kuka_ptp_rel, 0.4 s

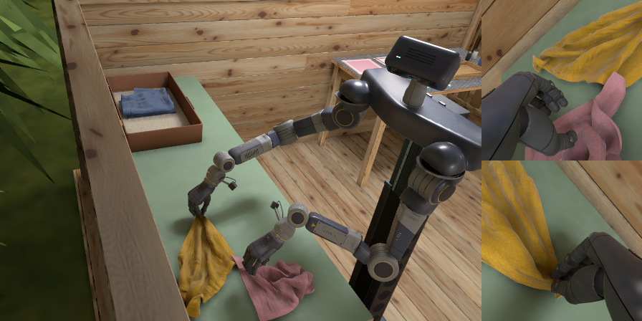R joints 53 52 -82 60 59 -41 -11, 601 -309 34, -1 0 -100, 96 26 -1, 0, tips 13 36 125, 22 50 126, 2 52 128, -13 47 122, -27 49 109. L joints 4 22 -42 88 -9 -76 40, 508 29 84, 0 1 -100, -100 0 0, 37, tips 15 -21 125, 21 -73 126, 4 -73 125, -13 -73 122, -28 -76 109. Torso joints 664. Base. Camera 991 843 1165, -35 -74 -58, -93 37 9

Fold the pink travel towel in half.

R: GRIP(0.0)
L: PTP_REL {A1 -0.93, A2 -0.21, A3 -0.15, A4 -2.71, A5 -1.17, A6 2.43, A7 2.15}
